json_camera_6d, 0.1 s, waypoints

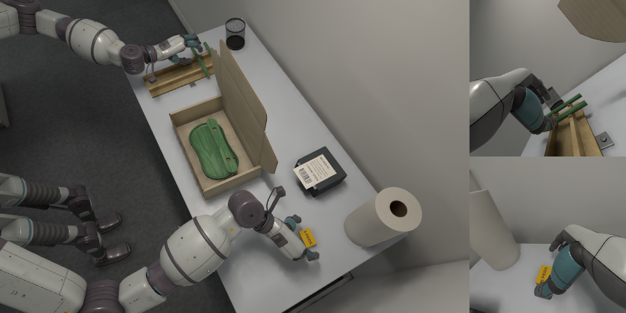R 220 250 902, 59 12 80, 38 83 -41, 64, tips 22 1 153, 22 116 154, 8 55 93. L -171 -423 1208, 53 -6 84, -66 60 45, 46, tips 21 -25 153, 29 -91 155, 6 -90 154. Base. Camera 992, 0 -44 -90
{"right": {"position": [0.220, 0.250, 0.902], "rotation": [0.710, -0.544, -0.447, 0.381, 0.831, -0.406], "gripper": 0.064, "thumb": [0.022, 0.001, 0.153], "index": [0.022, 0.116, 0.154], "middle": [0.008, 0.055, 0.093]}, "left": {"position": [-0.171, -0.423, 1.208], "rotation": [0.533, 0.797, -0.284, -0.658, 0.601, 0.454], "gripper": 0.046, "thumb": [0.021, -0.025, 0.153], "index": [0.029, -0.091, 0.155], "middle": [0.006, -0.090, 0.154]}, "base": [0.000, 0.000, 0.000]}

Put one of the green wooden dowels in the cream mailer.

{"right": {"position": [0.220, 0.250, 0.902], "rotation": [0.710, -0.544, -0.447, 0.381, 0.831, -0.406], "gripper": 0.064, "thumb": [0.022, 0.001, 0.154], "index": [0.022, 0.116, 0.154], "middle": [0.008, 0.054, 0.092]}, "left": {"position": [-0.167, -0.421, 1.218], "rotation": [0.533, 0.797, -0.282, -0.663, 0.601, 0.445], "gripper": 0.038, "thumb": [0.021, -0.030, 0.153], "index": [0.029, -0.086, 0.155], "middle": [0.006, -0.086, 0.154]}, "base": [0.000, 0.001, 0.000]}
